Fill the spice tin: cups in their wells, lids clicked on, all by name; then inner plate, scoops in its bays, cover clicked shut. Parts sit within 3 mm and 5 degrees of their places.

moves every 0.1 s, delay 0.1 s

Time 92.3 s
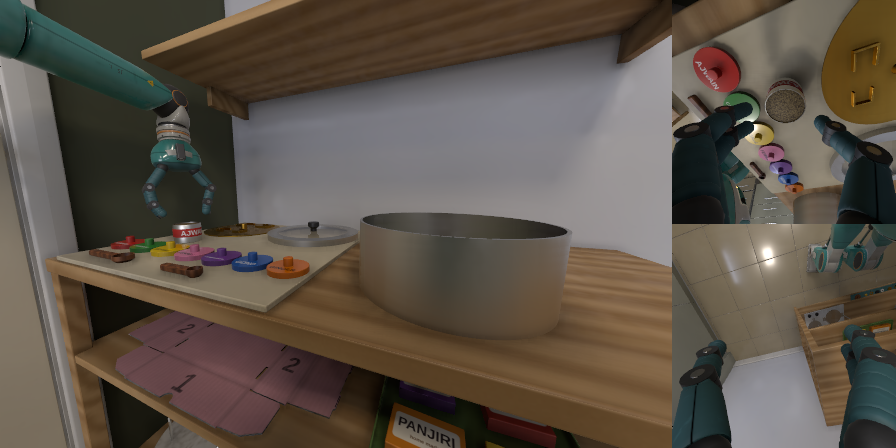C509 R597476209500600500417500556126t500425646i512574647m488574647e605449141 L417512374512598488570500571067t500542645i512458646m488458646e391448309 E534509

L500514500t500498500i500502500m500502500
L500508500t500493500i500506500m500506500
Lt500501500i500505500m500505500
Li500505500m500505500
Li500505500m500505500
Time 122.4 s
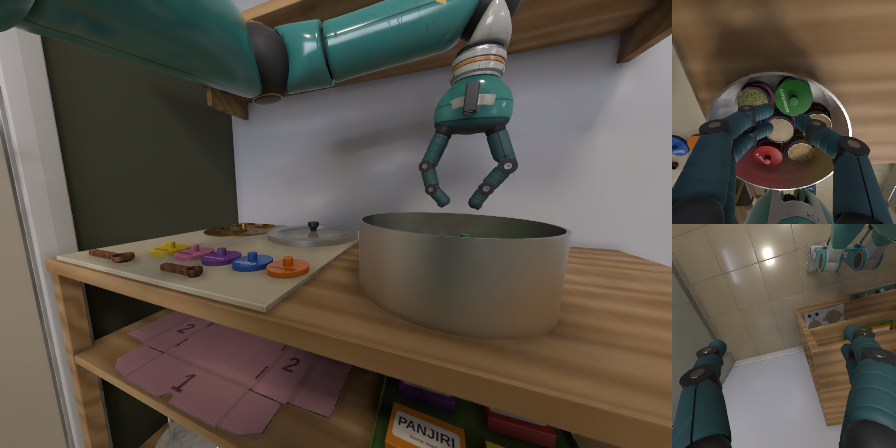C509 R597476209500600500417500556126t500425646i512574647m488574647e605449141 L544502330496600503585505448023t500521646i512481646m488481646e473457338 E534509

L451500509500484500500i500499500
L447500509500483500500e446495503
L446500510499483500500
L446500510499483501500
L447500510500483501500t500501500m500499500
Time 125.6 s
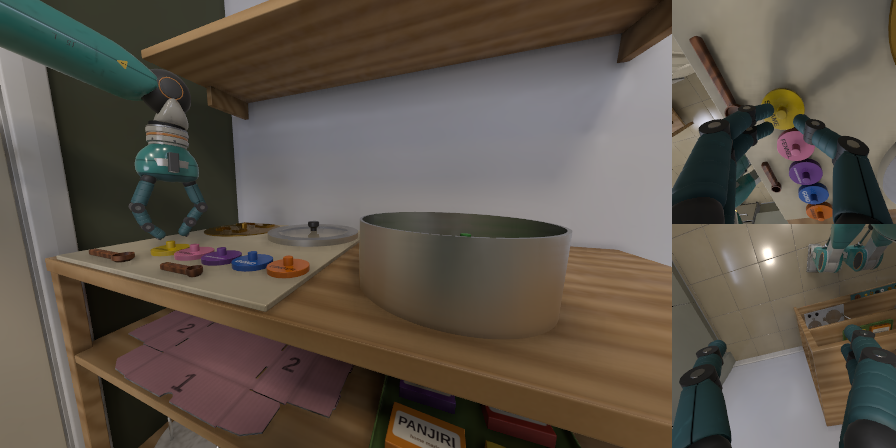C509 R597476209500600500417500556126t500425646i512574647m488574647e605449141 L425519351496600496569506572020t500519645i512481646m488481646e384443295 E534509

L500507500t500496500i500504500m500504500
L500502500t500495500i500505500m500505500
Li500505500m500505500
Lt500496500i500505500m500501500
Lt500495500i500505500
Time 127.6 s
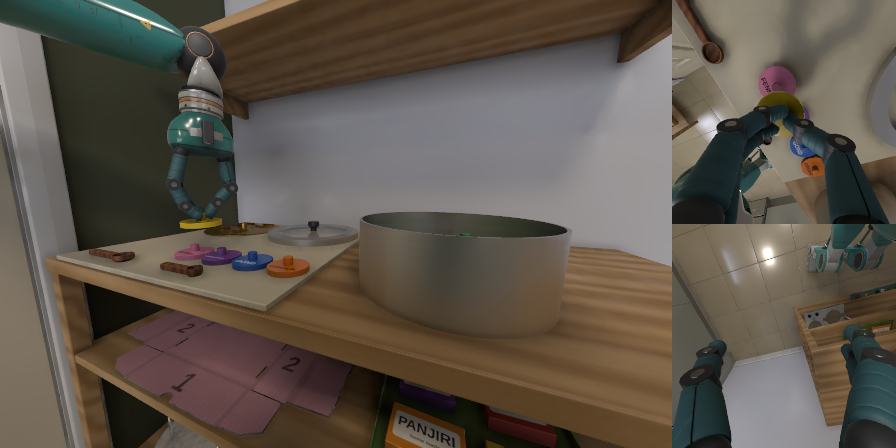C509 R597476209500600500417500556126t500425646i512574647m488574647e606449141 L449508341495600497577505564000t500507644i512496645m488488647e387444302 E534509

L549490479500506500500
L549490479499506499500
L549490480499506499500e534508536
L548490480499506500500e539505535
L548491479500507500500
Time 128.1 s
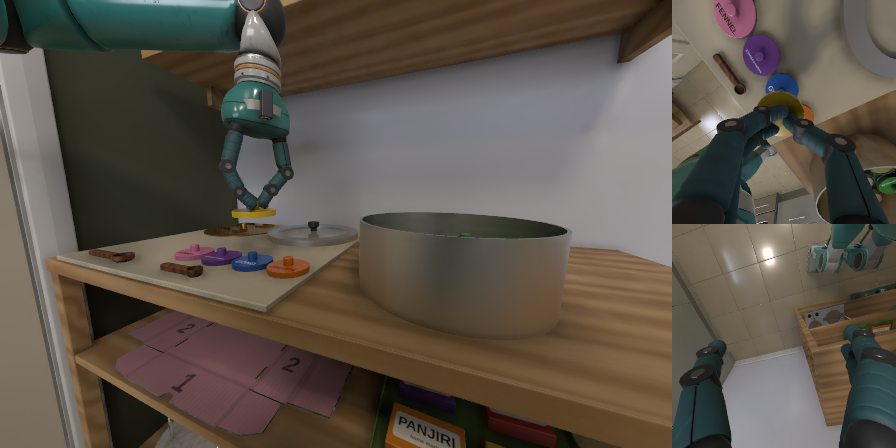C509 R597476209500600500417500556126t500425646i512574647m488574647e605449141 L475503330495600498584505554000t500507644i512496645m488488647e401450320 E534509

L548493479500507500500
L549494479500506500500
L549496479499506500500
L549498479499506499500e554502517
L549500479500506499500e556498511
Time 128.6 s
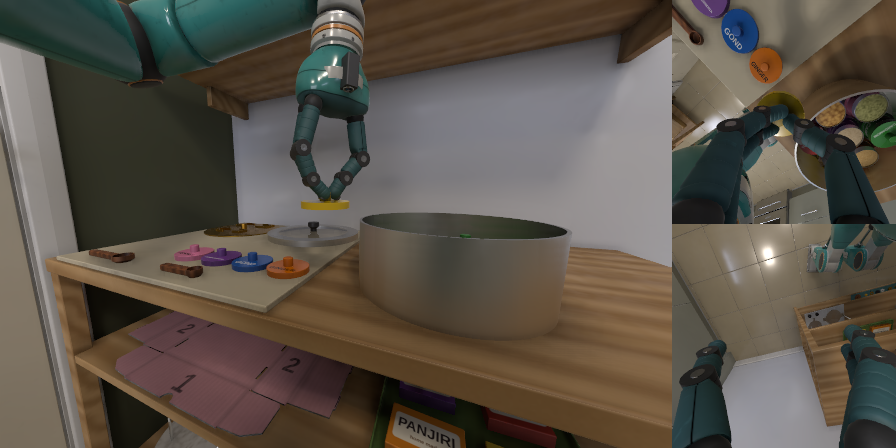C509 R597476209500600500417500556126t500425646i512574647m488574647e605449141 L501499319494600498590506544000t500507644i512496645m488488647e428452336 E534509

L548500479500506500500
L548500479500507500500
L548500480500507499500
L546501480500506499500
L542502482500505499500
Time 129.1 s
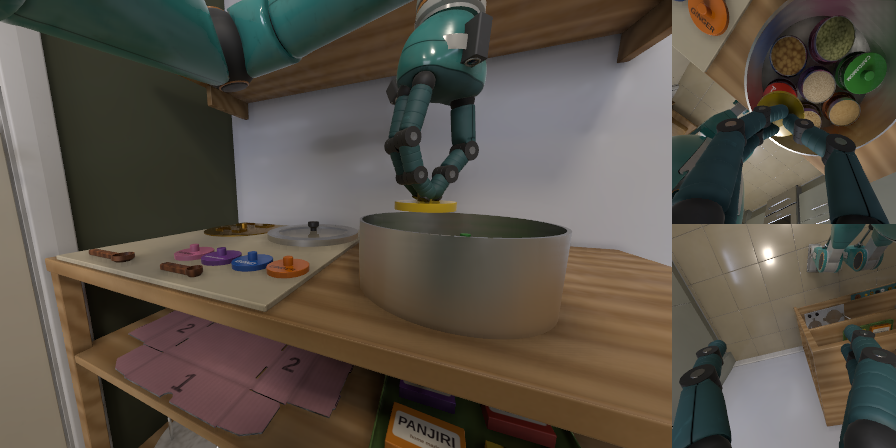C509 R597476209500600500417500556126t500425646i512574647m488574647e605449141 L527499308494600499594506533000t500507644i512496645m488488647e459452339 E534509

L533510486500504499500
L522519491500503500500
L510524496
L503523499
L500514499500500499500
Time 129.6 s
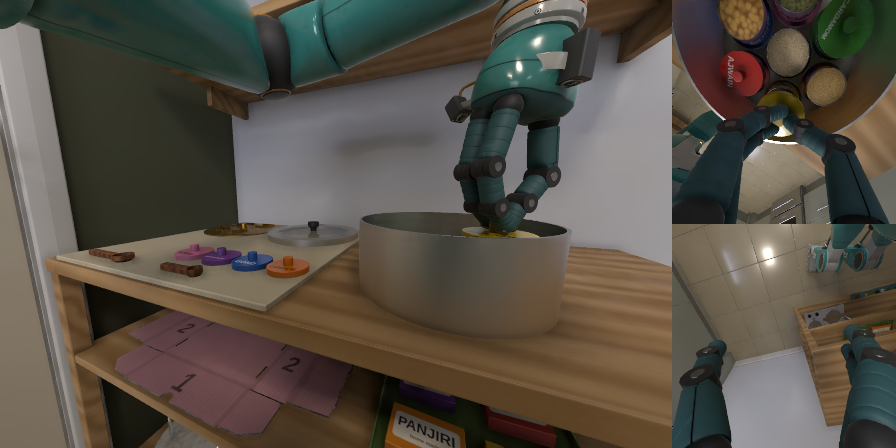C509 R597476209500600500417500556126t500425646i512574647m488574647e605449141 L539507302494600499596506527000t500507644i512496645m488488647e476456336 E534509

hold
hold
L500500500
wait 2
L499503501
L498506501
L499508500e497499501
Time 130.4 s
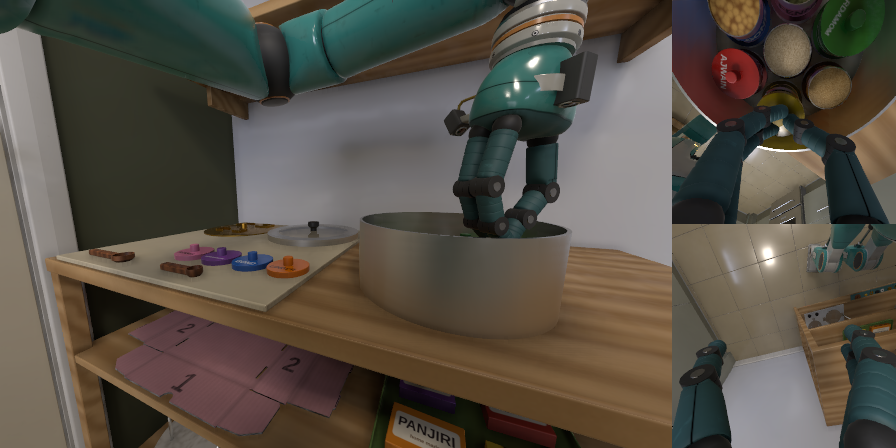C509 R597476209500600500417500556126t500425646i512574647m488574647e605449141 L539510302495600499596506527000t500507644i512496645m488488647e476458337 E534509

L500508500e500501500
L500508500e499504501
L500508500
hold
hold
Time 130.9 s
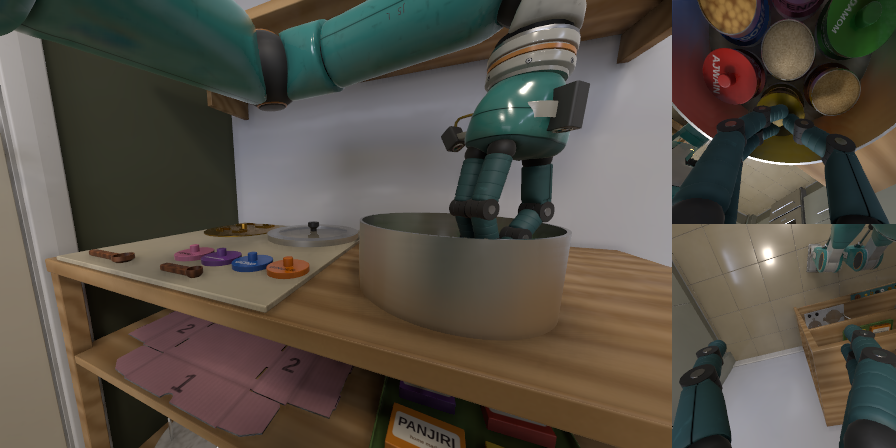C509 R597476209500600500417500556126t500425646i512574647m488574647e605449141 L539515302495600499596506528000t500507644i512496645m488488647e475460337 E534509

Lt500490495i500505497m500511496
L500501500t500492496m500509496
L500502500i500504498
L500505500t500491496
L500510500t500490495i500505498m500510496
L499512500t500489495m500512496
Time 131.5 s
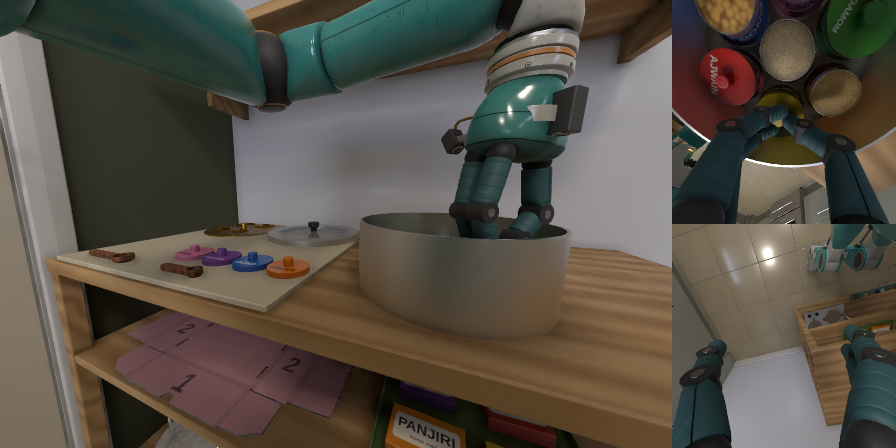C509 R597476209500600500417500556126t500425646i512574647m488574647e605449141 L539515302495600499596505528000t500507644i512496644m488487646e475460337 E534509

L499513500t500488494i500507497m500513496
L499514500
L499516500
L499517500
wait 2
L498510499t500491496i500504498m500512497
L498503499t500500499i500496500m500505499
L499500499t500511502i500486502m500497501
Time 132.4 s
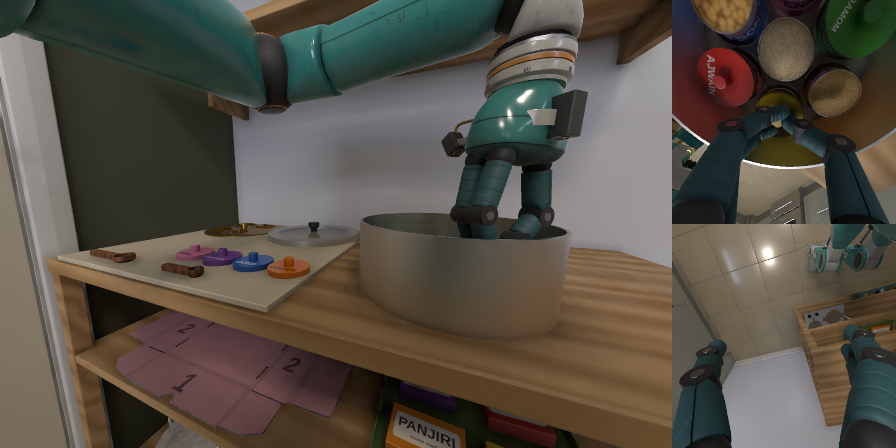C509 R597476209500600500417500556126t500425646i512574647m488574647e606449141 L540515303495600499596505527000t500506643i512498644m488486645e476461338 E534509

L499499500t500514503i500484503m500494501
L499498500t500515503i500482503m500494501
L500497500t500513502i500484503m500495501
L501488500t500510501i500492501m500498500
L500478500t500502500i500499500
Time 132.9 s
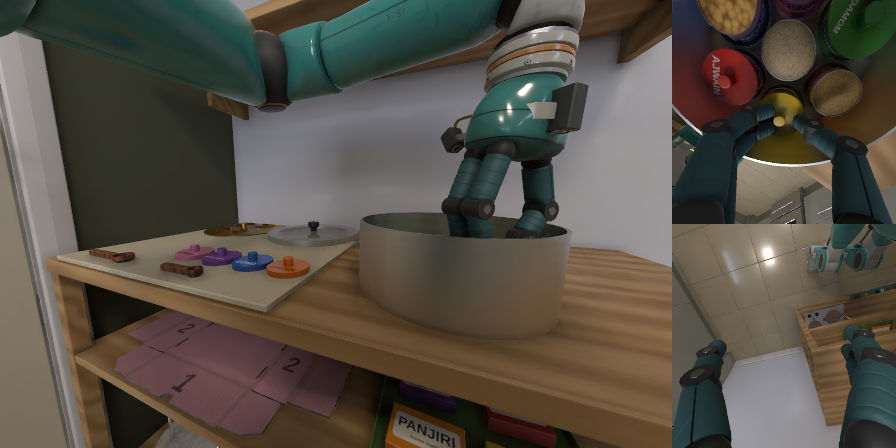C509 R597476209500600500417500556126t500425646i512574647m488574647e605449141 L539514302495600499596506527023t500520646i512481647m488481647e475460337 E534509

L497473501t500497500i500503500
L493474503500499500500
L484483507500497500500
L474492511500496500500
L464498516500495500500
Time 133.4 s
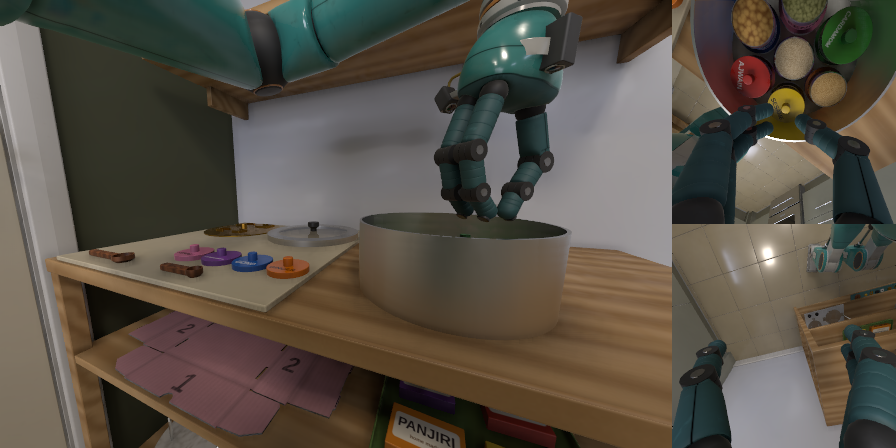C509 R597476209500600500417500556126t500425646i512574647m488574647e605449141 L535503304495600499595505529023t500521646i512481647m488481647e472454337 E534509

L457499519500494500500i500499500
L453500520500493500500e444497503
L452501521500492501500e443497499
L451501521499493501500e444498494
L451500521500493501500t500501500m500499500e443496489
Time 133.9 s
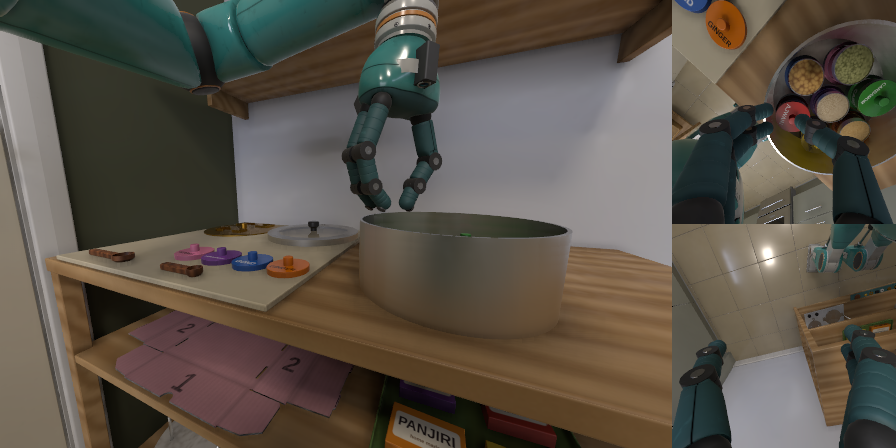C509 R597476209500600500417500556126t500425646i512574647m488574647e605449141 L513502314495600499591505541023t500521646i512480647m488481647e445453339 E534509

L452500521500493500500
L452500521500493500500i500499500
L452499521500493500500
L452500521500492501500t500501500m500499500
L452500521500492501500
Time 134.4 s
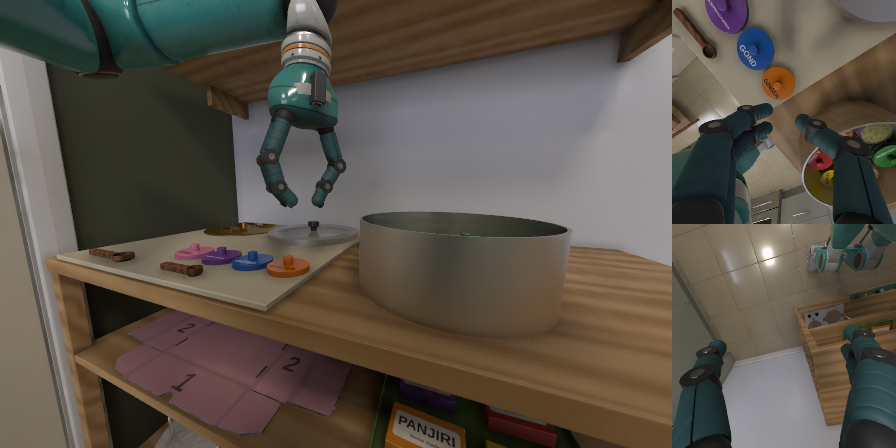C509 R597476209500600500417500556126t500425646i512574647m488574647e605449141 L487502325496600498585505552025t500521646i512479647m488480647e415451330 E534509

L451500521500493501500
L451500521500493500500
L451500522500493500500t500501500i500499500m500499500
L451500522501493501500
L453501521501493501500
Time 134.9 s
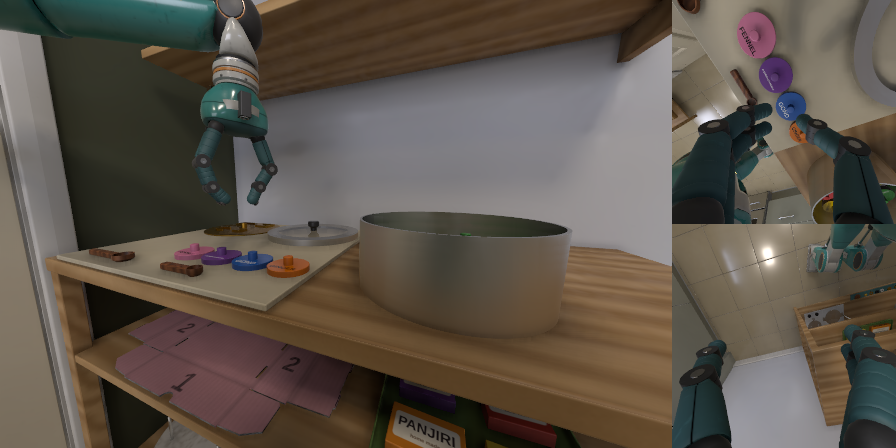C509 R597476209500600500417500556126t500425646i512574647m488574647e605449141 L463502335496600496578505563026t500522646i512479647m488479647e393447311 E534509

L457509518500494500500e484496475
L463518515500495500500
L478523510501496501500
L491523504
L499515501
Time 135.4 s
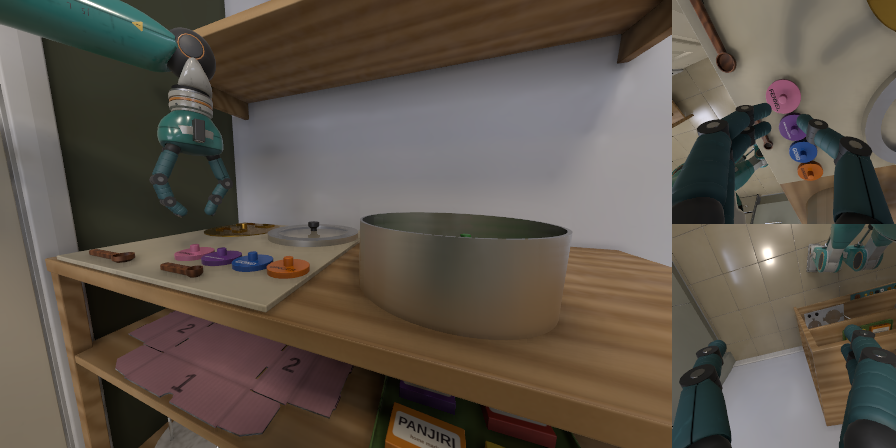C509 R597476209500600500417500556126t500425646i512574647m488574647e605449141 L440509345496600496570506571028t500523646i512478647m488478647e386444299 E534509

hold
hold
hold
hold
L500507499t500498500i500501500m500501500
L500515499500500499500t500496500i500504500m500504500
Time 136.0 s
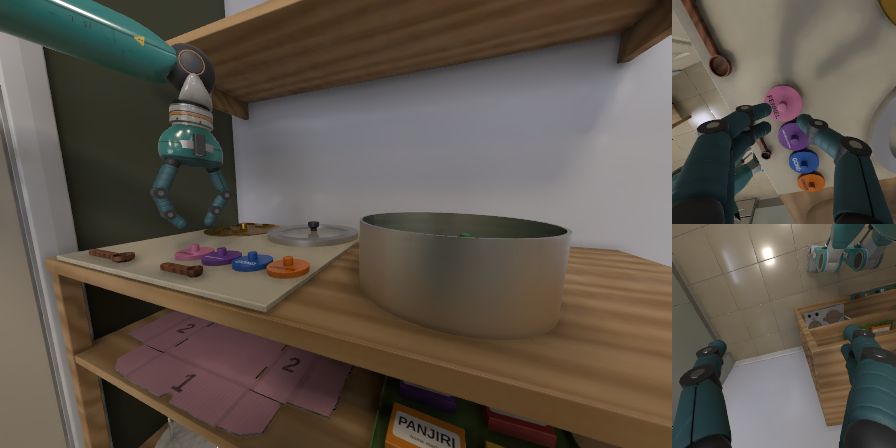C509 R597476209500600500417500556126t500425646i512574647m488574647e605449141 L440512346495600497570506572028t500523646i512478647m488478647e386444299 E534509

L500518500t500495499i500504499m500503499
L500517500t500496500i500504500m500503500
L500516500t500495500i500506500m500505500
L500512500t500495500
L499507500t500495500i500506500m500505500
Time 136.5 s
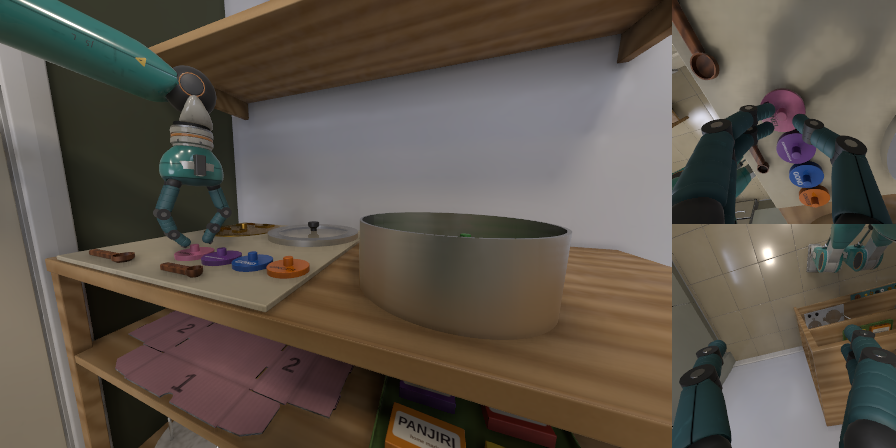C509 R597476209500600500417500556126t500425646i512574647m488574647e605449141 L440521345496600496570505572018t500518646i512483647m488482647e386444300 E534509

Lt500495500i500506500m500505500
L499501499499500500500t500495500i500506500m500505500
Lt500495500i500506499m500505500
L500501500t500495500i500500499m500505500
Lt500497499i500504498m500502499
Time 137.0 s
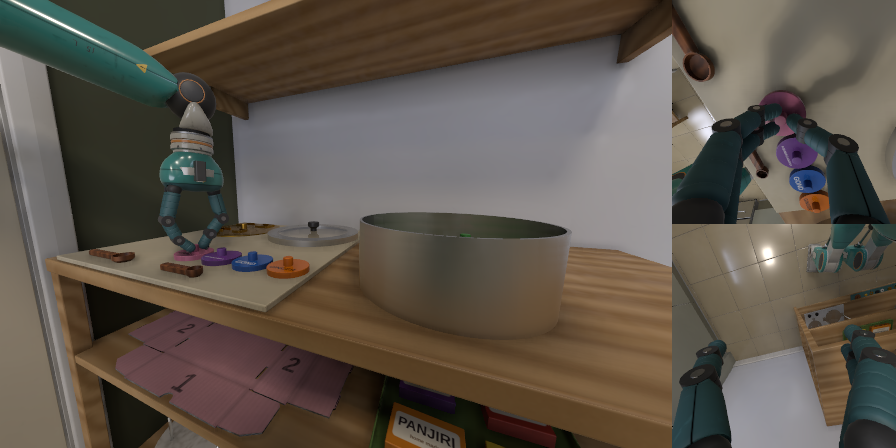C509 R597476209500600500417500556126t500425646i512574647m488574647e605449141 L440522345497600496570505571004t500511646i512490647m488489647e387445301 E534509

Lt500492496i500509497m500507497
Lt500487492i500514494m500511494
Lt500485492i500514494m500513494
Li500513494
L500498500
L500488500
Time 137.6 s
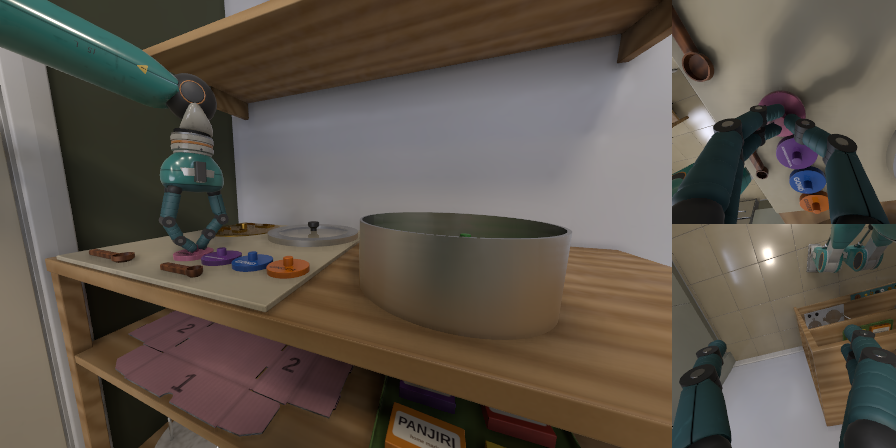C509 R597476209500600500417500556126t500425646i512574647m488574647e605449141 L440523345497600496570506571000t500508644i512493646m488490646e387445301 E534509

L503478500
L516474499500502500500
L531475497500503500500
L544480496500505500500
L550485495500506500500
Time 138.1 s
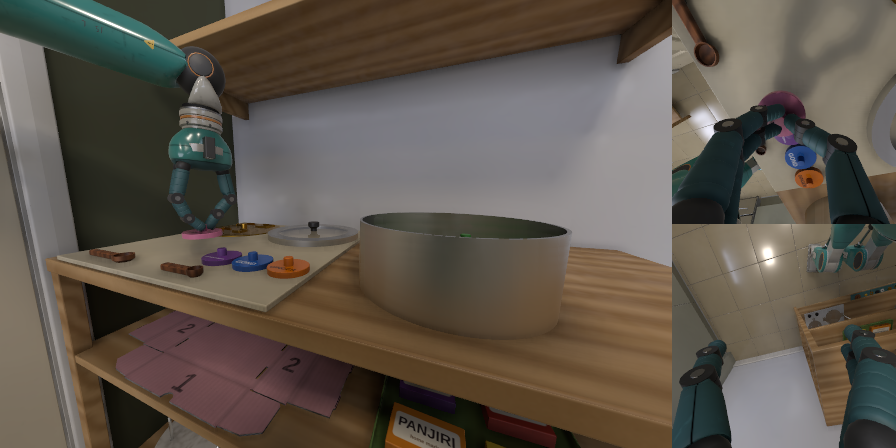C509 R597476209500600500417500556126t500425646i512574647m488574647e605449141 L444514345497600496571505570000t500508644i512493646m488490646e388445303 E534509

L553487494499505500500
L553488494499505500500
L553488495500506500500e539508536
L553488495500506500500
L553488494500505500500
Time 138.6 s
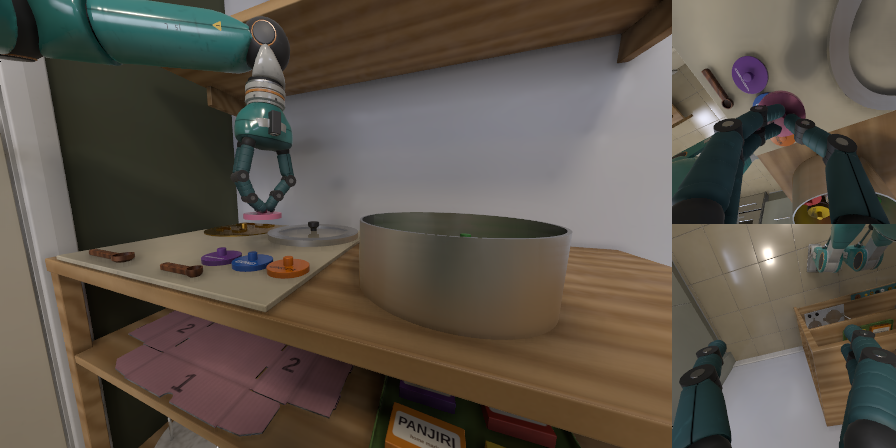C509 R597476209500600500417500556126t500425646i512574647m488574647e605449141 L474505342496600496578506562000t500508644i512493646m488490646e405451323 E534509

L552490494500505500500
L553492495500506499500
L553495494500506499500
L553498494500506500500
L553499495500506500500
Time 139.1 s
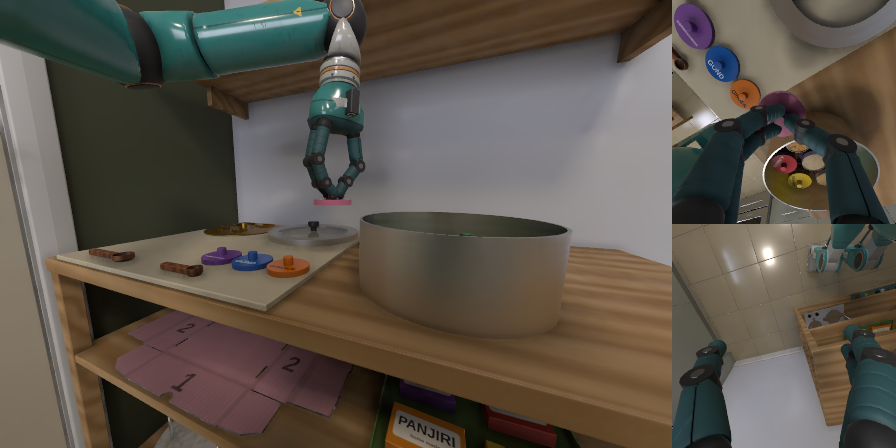C509 R597476209500600500417500556126t500425646i512574647m488574647e606449141 L503500339495600497584506553000t500508644i512493646m488490646e431453337 E534509

L551500495500505500500e551499505
L546501495500505499500
L536502496501504499500
L525504497501503499500
L515510499
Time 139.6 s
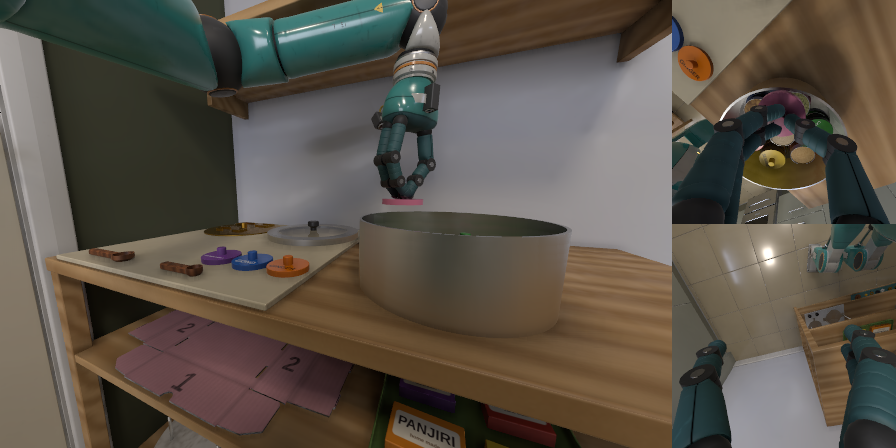C509 R597476209500600500417500556126t500425646i512574647m488574647e605449141 L528500336495600497589506545000t500508644i512493646m488490646e457454340 E534509

L507517500
L502522500500500500500
L500523499
L500515500
hold
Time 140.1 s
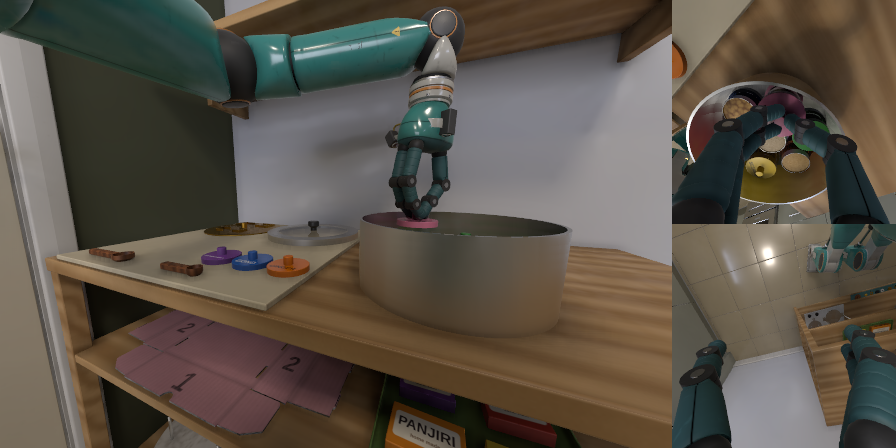C509 R597476209500600500417500556126t500425646i512574647m488574647e606449141 L532507336495600498590506544000t500508644i512493646m488490646e460458340 E534509

hold
hold
hold
L499503500
L499507499
L500509500
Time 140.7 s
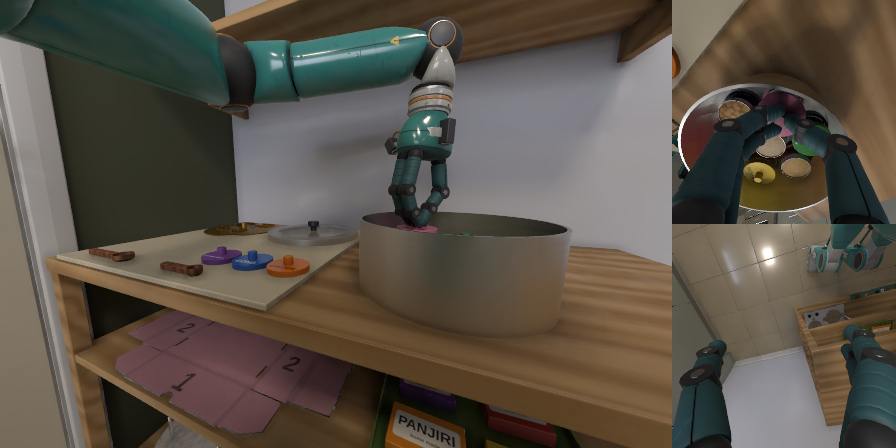C509 R597476209500600500417500556126t500425646i512574647m488574647e606449141 L532511335495600498590505544000t500508644i512493646m488490646e460459340 E534509

L500509500
L500509500
L500508500
L500505500
hold
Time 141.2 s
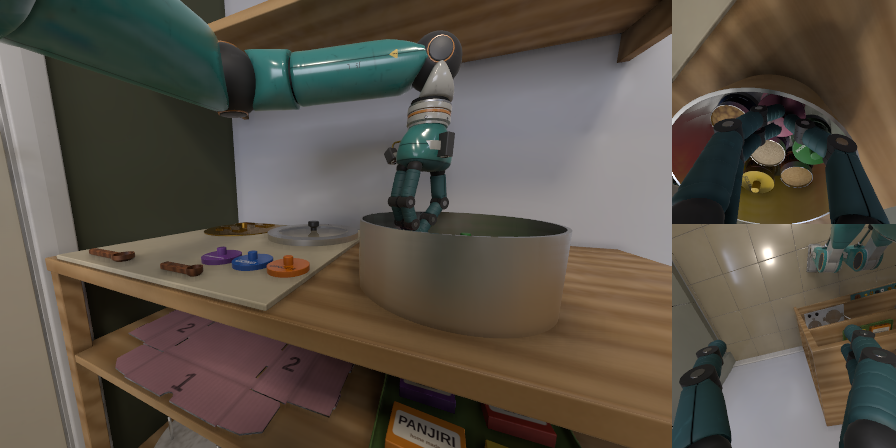C509 R597476209500600500417500556126t500425646i512574647m488574647e606449141 L532514335496600498590505544000t500508644i512493646m488490646e460461341 E534509

hold
L500507500
L499509500
L499512500
L499514500
L499515500
L499516499
L499517499
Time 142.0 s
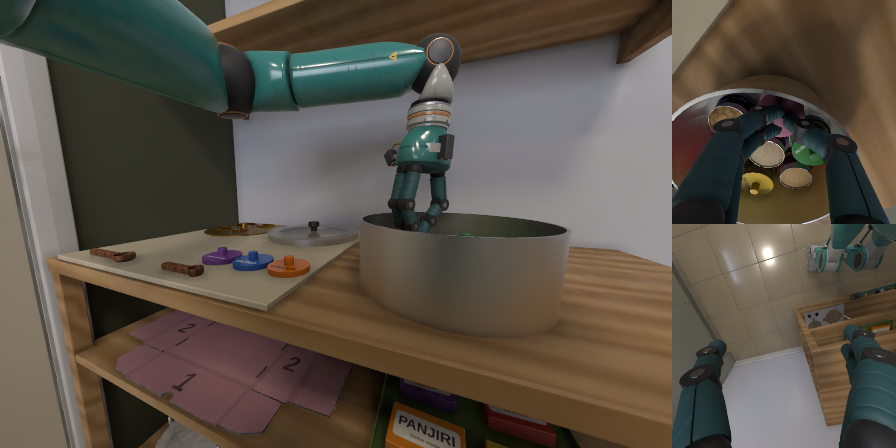C509 R597476209500600500417500556126t500425646i512574647m488574647e606449142 L532515336497600498590504544000t500508644i512493646m488490646e460462341 E534509

hold
L499518500
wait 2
L499509499t500489495i500510496m500510496
L499502499t500498499i500501499m500502499
L499500499t500509502i500492501m500494501
L499498499t500512502i500489501m500491501
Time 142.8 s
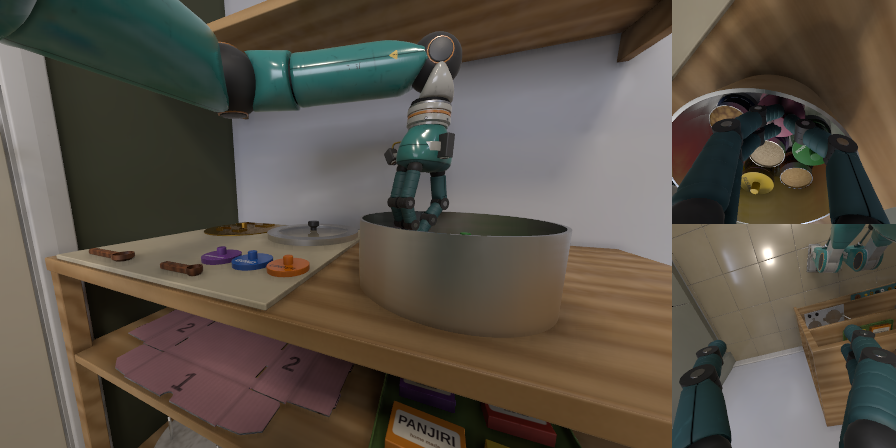C509 R597476209500600500417500556126t500425646i512574647m488574647e606449141 L532514335496600498590505544001t500508644i512492646m488489646e460461341 E534509

Lt500513502i500488501m500491501
L500496500t500511502
L501487501t500505500i500497500m500498500
L500477501t500501500
L496473500500499500500t500498500i500501500
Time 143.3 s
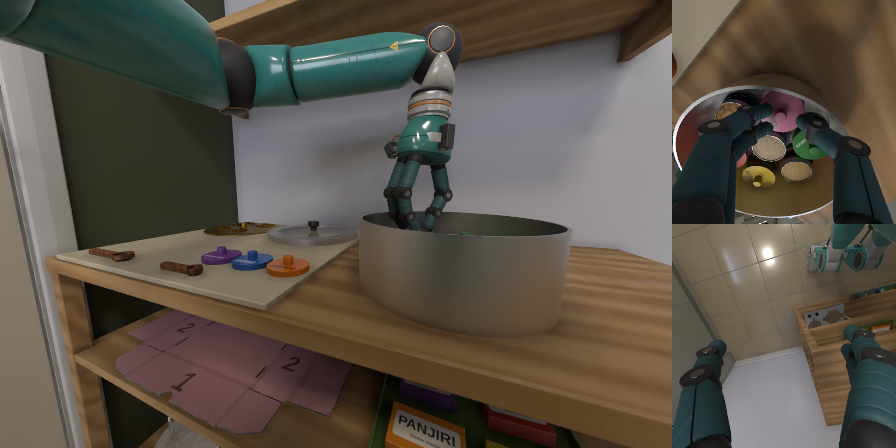C509 R597476209500600500417500556126t500425646i512574647m488574647e606449141 L532512335495600498590505544025t500522646i512480646m488480647e460460340 E534509

L490474500500497500500t500498500
L480483501500495500500
L470493502500492500500
L458499502499488500500i500499500e458493498
L450500503499486500500t500501500m500499500e449494495
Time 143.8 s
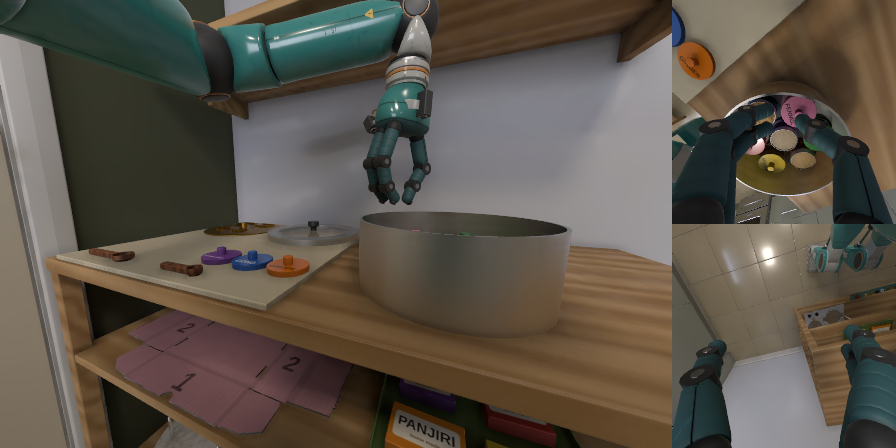C509 R597476209500600500417500556126t500425646i512574647m488574647e606449141 L522501336496600497585505552023t500521646i512481646m488481647e452455340 E534509

L446500503500486500500e447495491
L445501502500485501500i500499500
L446500502499485501500m500499500
L446500503499485500500t500501500i500499500m500499500
L445500503500485500500
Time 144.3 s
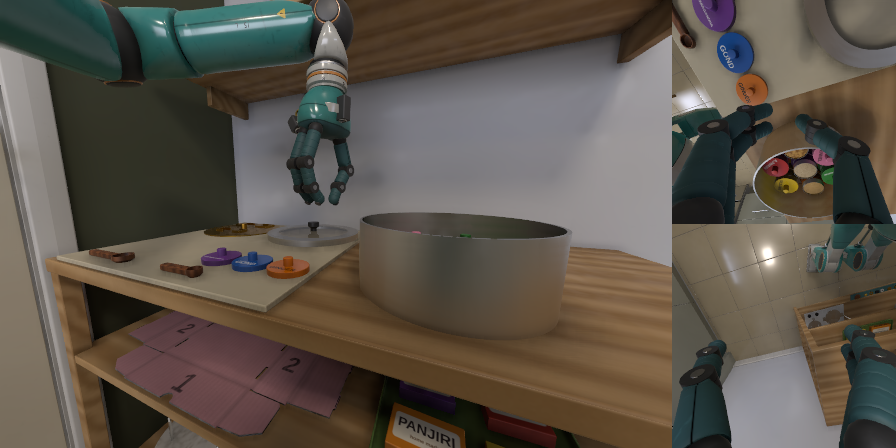C509 R597476209500600500417500556126t500425646i512574647m488574647e605449141 L496502337497600496569505572025t500521646i512480646m488480647e423453334 E534509

L445500503500485501500i500499500m500499500
L446500503500485501500
L447501503500486500500t500501500i500499500m500499500
L450508503500487500500
L457517502500488501500
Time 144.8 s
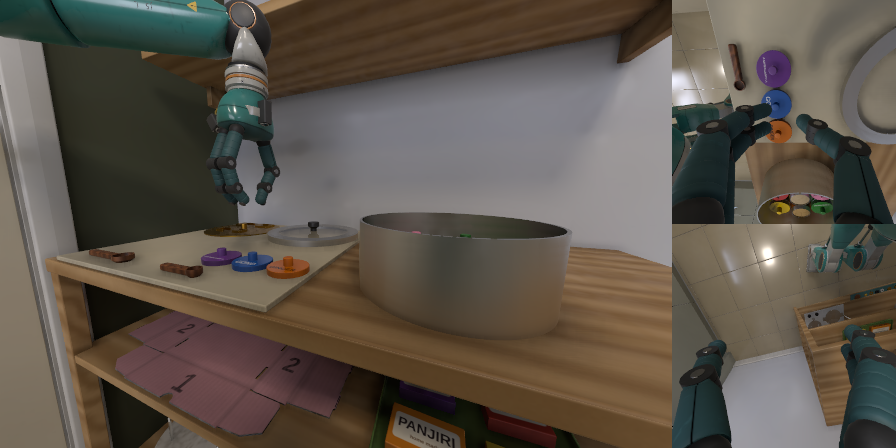C509 R597476209500600500417500556126t500425646i512574647m488574647e605449141 L466502339498600496547505588027t500522646i512479647m488479647e397448316 E534509

L474523502500493501500
L490523501
L498516500
L500506500500499500500
hold
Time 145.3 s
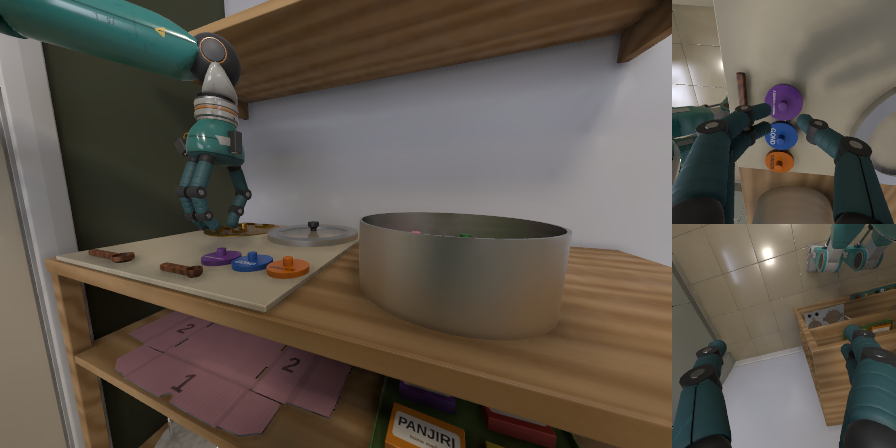C509 R597476209500600500417500556126t500425646i512574647m488574647e605449141 L454512339498600495537505593028t500523646i512478647m488478647e390446306 E534509

L500499500500500500500
hold
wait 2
L500508500t500497499i500502500m500502500
L500516501t500493498i500504499m500505499
L500519501t500498500i500501500m500501500
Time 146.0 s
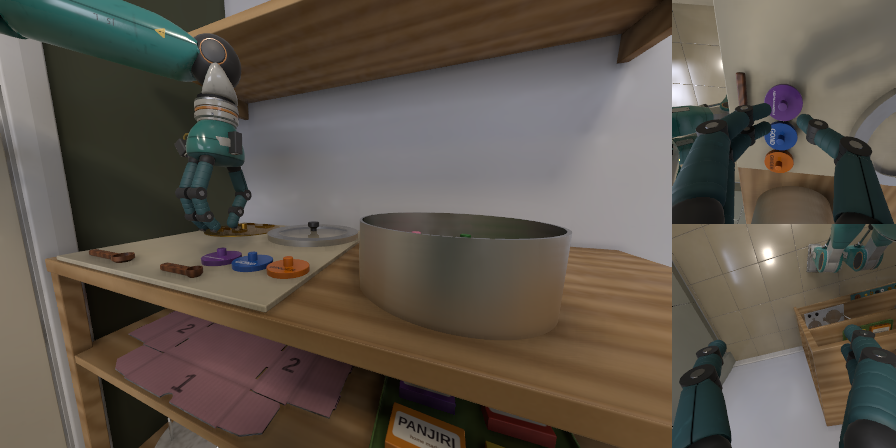C509 R597476209500600500417500556126t500425646i512574647m488574647e605449141 L454513339498600495536505593028t500523646i512478647m488478647e390446306 E534509

L500518500t500495499i500504499m500504499
L500515500t500499501i500502501m500502501
L500512500t500496500i500504500m500504500
L500507500t500497501i500504501m500504501
Lt500496500i500505500m500505500
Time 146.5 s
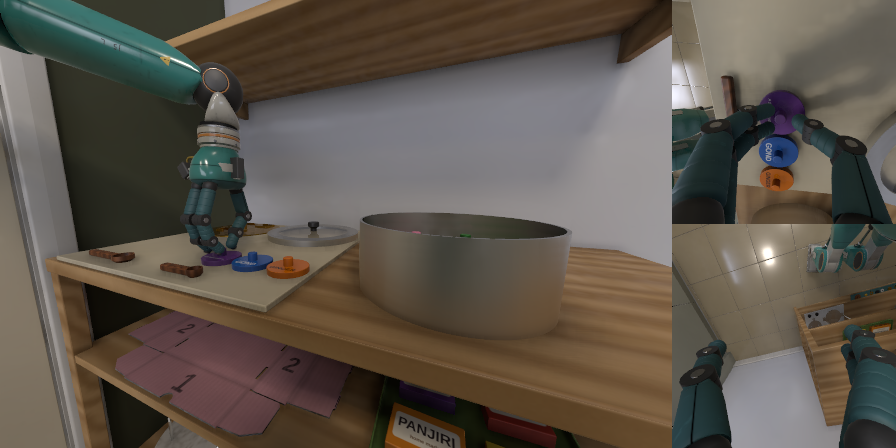C509 R597476209500600500417500556126t500425646i512574647m488574647e605449141 L454522340498600495536505593018t500517645i512482647m488483647e391447308 E534509

L499501499t500496500i500505500m500505500
Lt500495500i500506500m500506500
Li500505500m500501500
Lt500496500i500505500
Lt500495500i500506500
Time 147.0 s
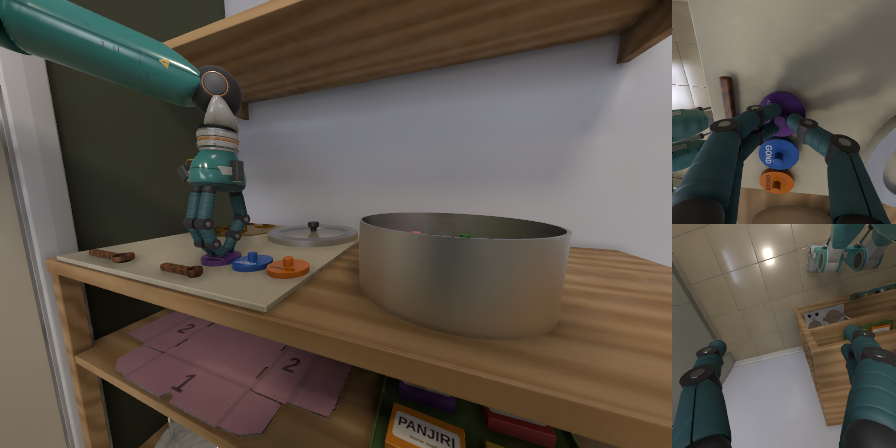C509 R597476209500600500417500556126t500425646i512574647m488574647e605449141 L454522339498600495536505593007t500512645i512489647m488487647e391447308 E534509

Lt500499500i500502499m500503499
L500501500t500494497i500506497m500508497
Lt500489494i500510495m500513495
L500499500t500485492i500512494m500515494
L500488500
